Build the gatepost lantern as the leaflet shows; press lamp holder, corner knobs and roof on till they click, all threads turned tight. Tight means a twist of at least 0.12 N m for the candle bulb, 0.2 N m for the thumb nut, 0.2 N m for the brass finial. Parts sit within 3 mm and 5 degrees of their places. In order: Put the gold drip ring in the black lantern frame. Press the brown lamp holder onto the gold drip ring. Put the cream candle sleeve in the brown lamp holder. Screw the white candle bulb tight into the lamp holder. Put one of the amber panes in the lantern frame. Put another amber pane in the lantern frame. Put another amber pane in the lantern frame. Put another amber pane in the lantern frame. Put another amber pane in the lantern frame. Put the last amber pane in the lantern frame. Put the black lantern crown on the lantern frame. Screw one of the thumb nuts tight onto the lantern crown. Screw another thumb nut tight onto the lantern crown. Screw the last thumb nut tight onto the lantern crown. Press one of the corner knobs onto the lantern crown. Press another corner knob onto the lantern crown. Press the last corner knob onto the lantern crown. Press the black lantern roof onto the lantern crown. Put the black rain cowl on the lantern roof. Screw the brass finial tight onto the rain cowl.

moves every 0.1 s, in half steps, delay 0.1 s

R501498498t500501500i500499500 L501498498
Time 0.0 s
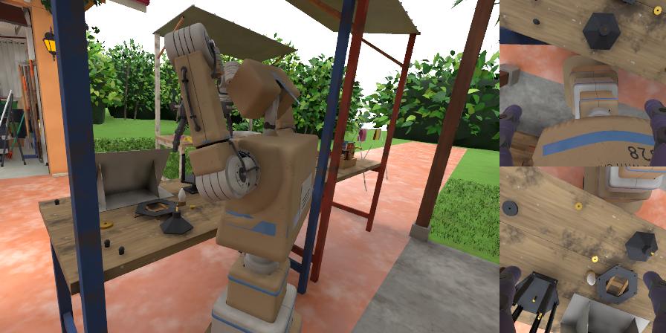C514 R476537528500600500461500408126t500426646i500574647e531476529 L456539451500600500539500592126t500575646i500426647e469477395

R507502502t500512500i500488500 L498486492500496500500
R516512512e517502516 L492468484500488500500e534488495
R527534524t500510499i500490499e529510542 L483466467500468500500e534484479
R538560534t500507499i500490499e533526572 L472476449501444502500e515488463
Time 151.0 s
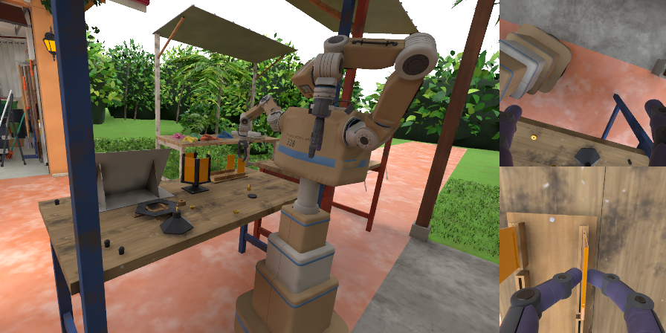C514 R496599682500600500572500431001t500492647i500510647e534496655 L555531428500600500460500408126t500575646i500426647e610462421

R504492499t500515492i500479488
R502480499t500523485i500467478
R502460499t500525484i500464475
R501434498t500525484i500464475
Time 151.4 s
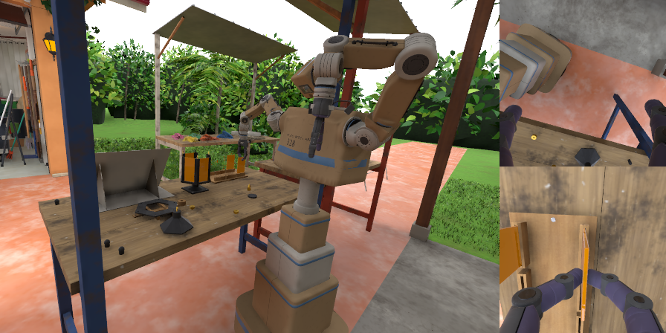C514 R496596682500600500572500431000t500494646i500508646e534495655 L555531429500600500460500408126t500575646i500426647e610462421

R500406494501496502500
R496394485499490502500t500524485
R489394472496480501500
R481402459494474502500
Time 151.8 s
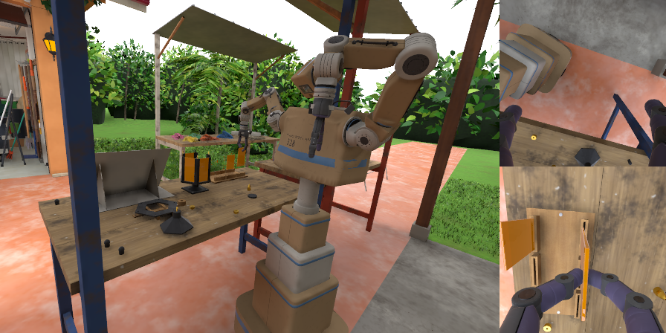C514 R495577680499600500576501435000t500495645i500508646e538484651 L555531428500600500460500408126t500575646i500426647e610462421

R475412451494472502500
R468418440494472502500
R463430429494472502500e493468473
R462438425494472502500e495486487
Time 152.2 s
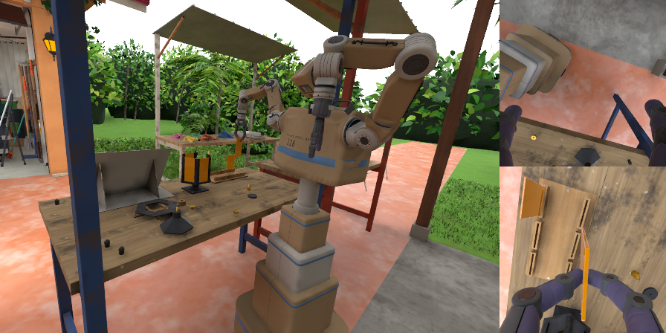C514 R489559668498600497588500452000t500495645i500508646e537472643 L555531428500600500460500408126t500575646i500426647e610462421

R463450429494474502500e489500499
R466460434494476502500e484498496
R471468445494480502500
R478472456496484501500
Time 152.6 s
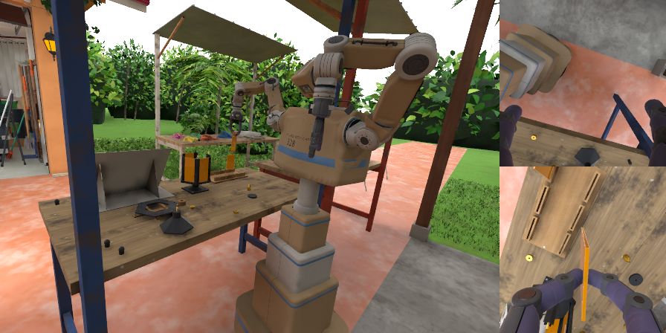C514 R481549653498600494595500469000t500495645i500508646e536470641 L555531429500600500460500408126t500575646i500426647e610462421

R486480469498490501500
R493488481498494501500
hold
R503496497
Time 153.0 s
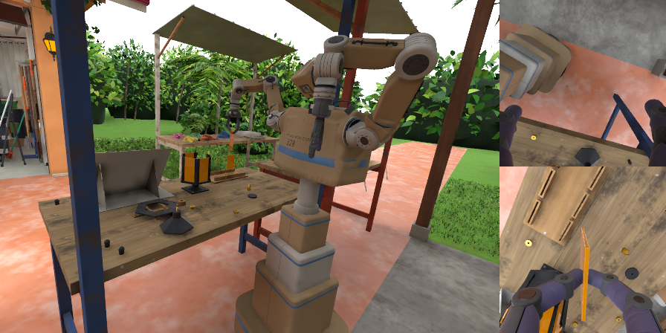C514 R478546648499600493597500476000t500495645i500508646e533468638 L555531428500600500460500408126t500575646i500426647e610462421

R504496499
hold
B498499505
B492494518
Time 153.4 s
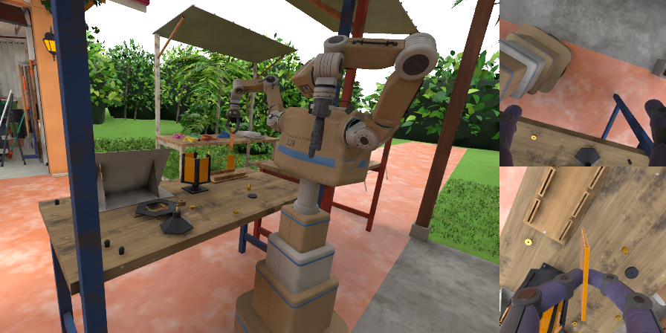C514 R478546647499600492597500476000t500495645i500508646e533468638 L555531428500600500460500408126t500575646i500426647e610462421

B486489535
B480484549
B477481558
B477481559
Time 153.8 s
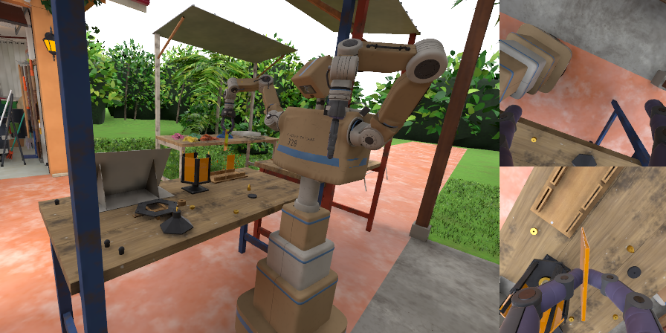C514 R468546642499600492599500487000t500495645i500508646e526468640 L570531434500600500471500404126t500575646i500426647e623462431

B479483553
B484488539
B492494521
hold
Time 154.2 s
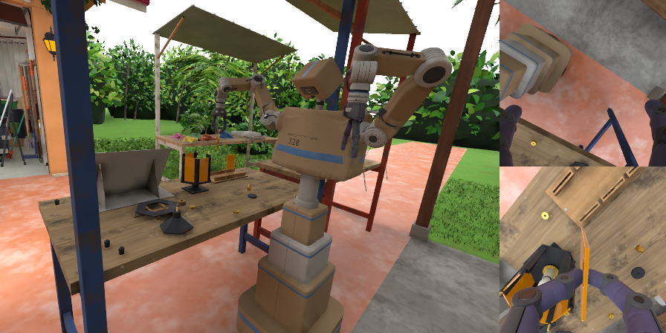C514 R457546635501600492600499501000t500495645i500508646e513468639 L587530443500600500485500401126t500575646i500426647e640463448

hold
hold
hold
hold
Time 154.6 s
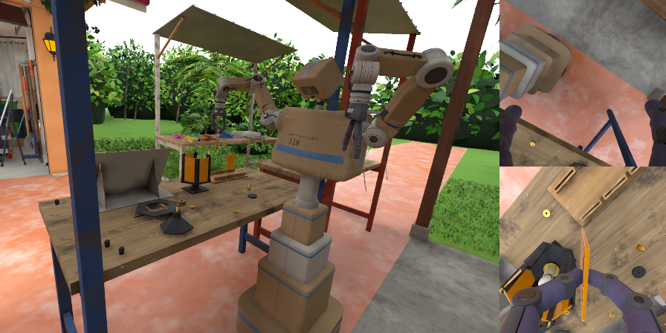C514 R456546634501600492600499501000t500495645i500508646e512468639 L587531442500600500485500401126t500575646i500426647e641462449

hold
hold
R499486473498494501500
R492474446498486501500
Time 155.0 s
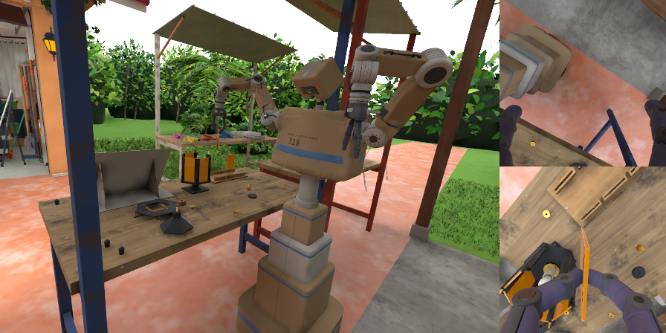C514 R456546634501600492600500502000t500495645i500508646e512468639 L587531442500600500485500401126t500575646i500426647e641462449

R484462424498478501500
R480456408496472499500
R478460407494472500500
R478474417494478500500
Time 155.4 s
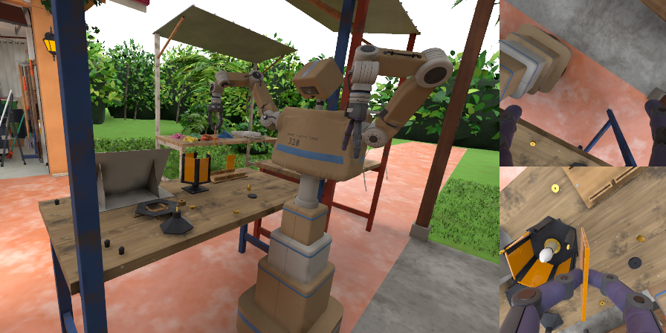C514 R452538616502600491598499519000t500495645i500508646e508464632 L587531442500600500485500401126t500575646i500426647e641462449

R484496432496486499500e466504480
R489516451498492501500e467520500
R495524474e474524513
R500524492e485520514
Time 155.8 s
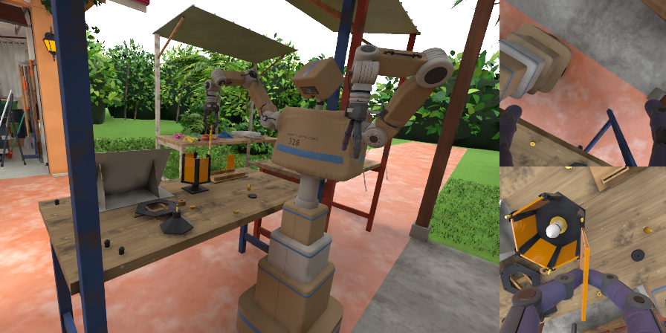C514 R449539603504599490596499528000t500495645i500508646e501464627 L587531442500600500485500401126t500575646i500426647e642462449

R504512499498500501500
R504502499
R504496499
hold
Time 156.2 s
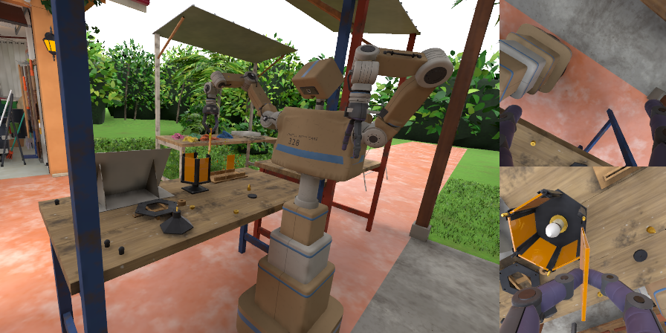C514 R449542603504599489596500528000t500495645i500508646e500467629 L587530442500600500485500401126t500575646i500426647e642463449

hold
R502500506499500498500
R500502508
R498502509499500496500
R499502511
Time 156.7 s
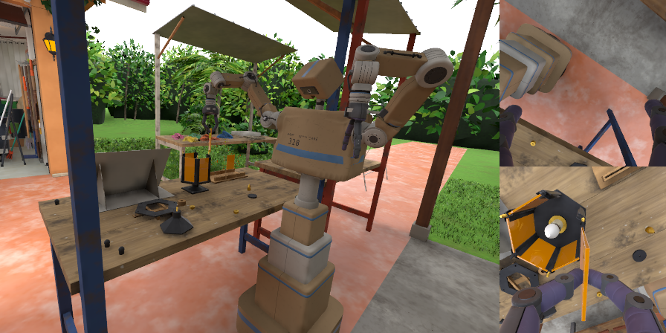C514 R448542603505599488596499528000t500495645i500508646e499467629 L587531442500600500485500401126t500575646i500426647e642462449

R502504508
R503506503500500500500
R504508499
R504508499
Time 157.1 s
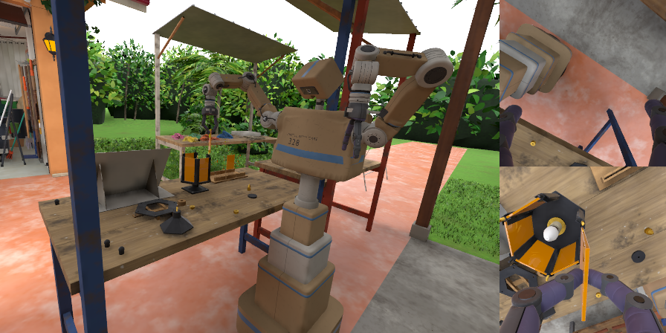C514 R448544605506599488596497528000t500495645i500508646e498468629 L587531442500600500485500401126t500575646i500426647e642463449

R503508497500500500500
R503508497
R504508499
R504506501
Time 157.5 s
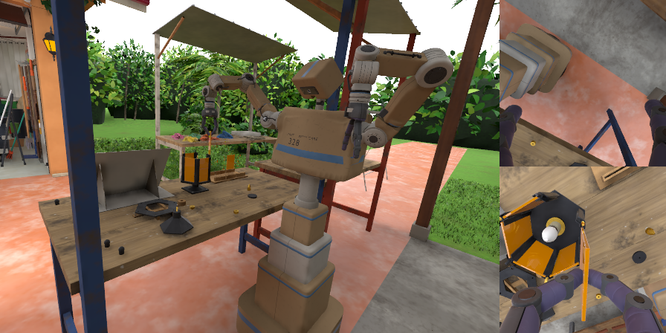C514 R448547604507599488596497528000t500495645i500508646e497469630 L587531442500600500485500401126t500575646i500426647e642463449

R503504505502500501500
R503502503505500503500
R505500495507500502500
R506502490509500502500
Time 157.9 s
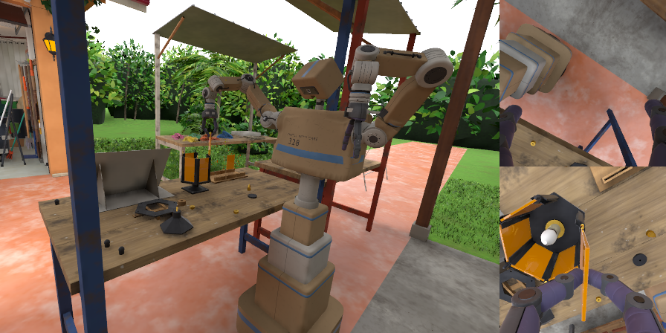C514 R448548605506599490596497528000t500495645i500508646e497470630 L587531442500600500485500401126t500575646i500426647e642463449

R504504493509500502500
R504506493505500503500
R505504497502500501500
R504500499
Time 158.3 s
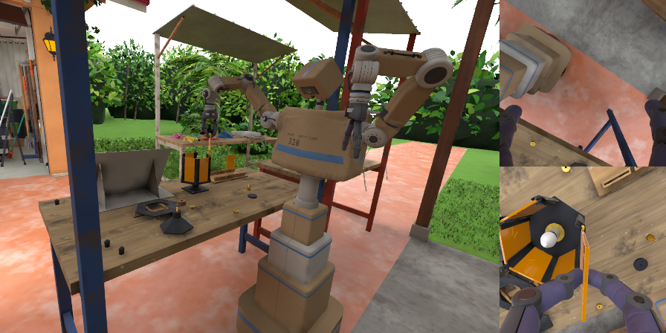C514 R448550603505600495596497528000t500495645i500508646e496469629 L587531442500600500485500401126t500575646i500426647e642463449

hold
hold
R507512494504500501500
R507528488507500502500t500524486i500463475
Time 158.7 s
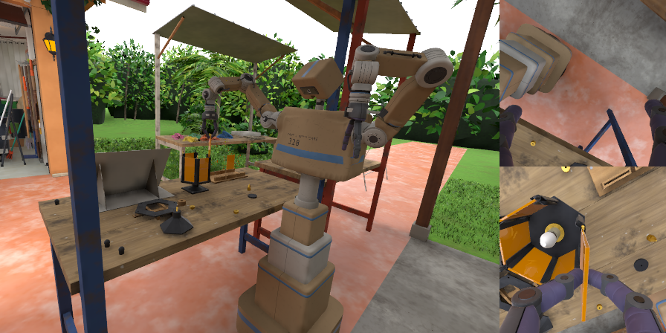C514 R448550603505600496596497528000t500495645i500508646e496469629 L587531442500600500485500401126t500575646i500426647e642462449

R505540488505500503500
R505548495502500501500
R506562498
R504570501
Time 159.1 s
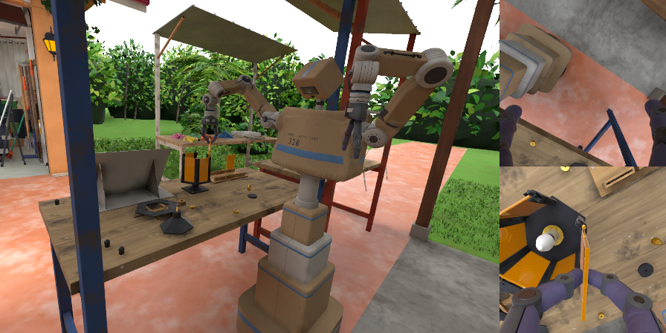C514 R449559601504600500596497528000t500494646i500508646e492473629 L587531442500600500485500401126t500575646i500426647e642462449

R504570501
R502564499
R504554499
R504540501
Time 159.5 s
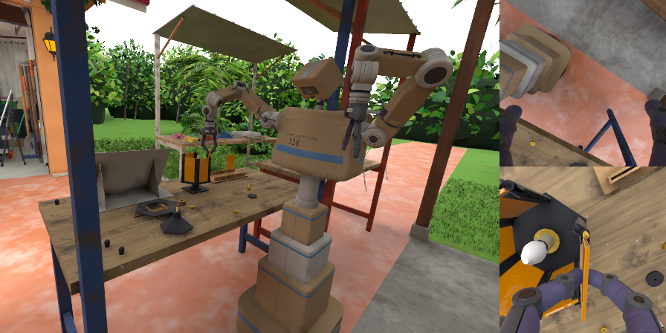C514 R449575601504600500596496528000t500494646i500508646e486481632 L587530442500600500485500401126t500575646i500426647e642463449

R504526501
R504516501
R502506501
R502502501t500518490i500471482
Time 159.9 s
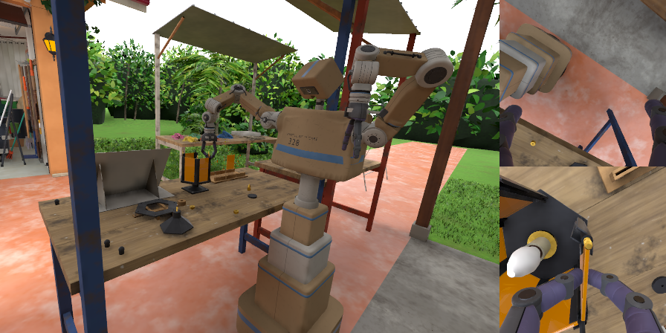C514 R449582601504600499596497528000t500494646i500508646e484486633 L587531442500600500485500401126t500575646i500426647e642463449

Rt500506497i500489495
Rt500499500i500501500
Rt500497500i500503500
Rt500496500i500504500
